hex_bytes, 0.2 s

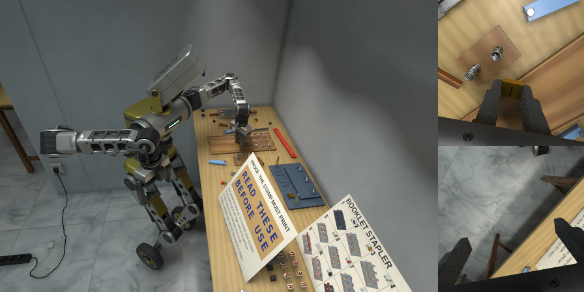R -187 685 610, 0 100 0, 53 0 85, 110. L 143 903 1166, 0 100 0, -74 0 68, 25. Base. Camera 1009, 2 63 78, 100 -4 0

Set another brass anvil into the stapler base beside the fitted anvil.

80080080080080080000080C63D7F77F97FF717D4E800800800
